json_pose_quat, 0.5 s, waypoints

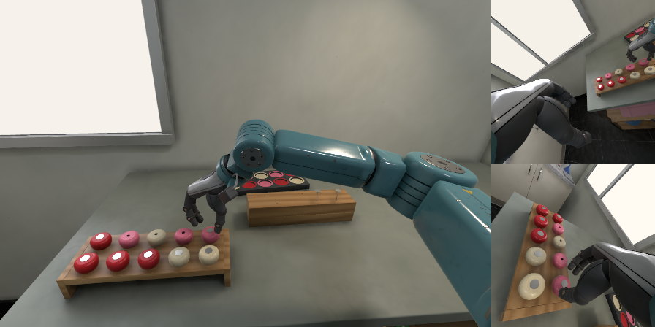R 592 -207 89, 1 0 -100, 90 44 0, 40, tips 15 20 124, 24 75 125, 7 74 125. L 423 115 327, 0 0 -100, -100 0 0, 66, tips 15 -7 124, 21 -87 126, 4 -87 125. Base. Head -34 24. Camera 207 -51 416, 76 -50 -41, -55 -83 0
{"right": {"position": [0.592, -0.207, 0.089], "rotation": [0.003, 0.527, 0.850, 0.001], "gripper": 0.040, "thumb": [0.015, 0.020, 0.124], "index": [0.024, 0.075, 0.125], "middle": [0.007, 0.074, 0.125]}, "left": {"position": [0.423, 0.115, 0.327], "rotation": [0.000, -0.707, 0.707, 0.000], "gripper": 0.066, "thumb": [0.015, -0.007, 0.124], "index": [0.021, -0.087, 0.126], "middle": [0.004, -0.087, 0.125]}, "base": [0.000, 0.000, 0.000], "head": [-0.587, 0.426]}

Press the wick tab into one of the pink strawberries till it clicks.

{"right": {"position": [0.614, -0.196, 0.081], "gripper": 0.045, "thumb": [0.015, 0.017, 0.124], "index": [0.024, 0.077, 0.126], "middle": [0.007, 0.076, 0.125]}, "left": {"thumb": [0.014, -0.006, 0.124], "middle": [0.004, -0.088, 0.125]}}
